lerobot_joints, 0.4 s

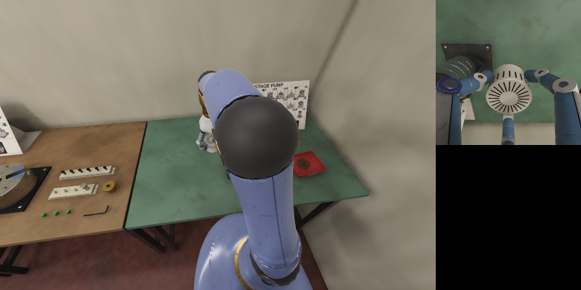R joints -55 15 -49 104 13 66 -59, 459 96 1124, 1 1 -100, 50 87 1, 53, tips 0 -34 146, 30 17 146, -30 17 146. Torso joints 595. Base. Head -9 49. Camera 17 140 1617, 65 -10 -75, -15 -99 0
{"j1.pos": -55.4, "j2.pos": 15.4, "j3.pos": -49.5, "j4.pos": 104.2, "j5.pos": 13.1, "j6.pos": 65.7, "j7.pos": -58.6, "grip.pos": 37, "thumb_x.pos": 0.0, "thumb_y.pos": -33.9, "thumb_z.pos": 145.8, "index_x.pos": 30.4, "index_y.pos": 17.3, "index_z.pos": 146.2, "middle_x.pos": -30.3, "middle_y.pos": 17.2, "middle_z.pos": 146.2, "t1.pos": 594.8, "forward.pos": 0.0, "left.pos": 0.0, "turn_left.pos": 0.0, "pan.pos": -8.5, "tilt.pos": 48.7}

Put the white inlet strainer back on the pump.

{"j1.pos": -42.0, "j2.pos": 18.0, "j3.pos": -50.9, "j4.pos": 97.0, "j5.pos": 14.7, "j6.pos": 71.5, "j7.pos": -72.2, "grip.pos": 27, "thumb_x.pos": 0.0, "thumb_y.pos": -19.1, "thumb_z.pos": 140.8, "index_x.pos": 10.5, "index_y.pos": 6.3, "index_z.pos": 138.2, "middle_x.pos": -10.4, "middle_y.pos": 6.1, "middle_z.pos": 138.2, "t1.pos": 594.9, "forward.pos": 0.1, "left.pos": 0.0, "turn_left.pos": 0.0, "pan.pos": -8.5, "tilt.pos": 48.8}
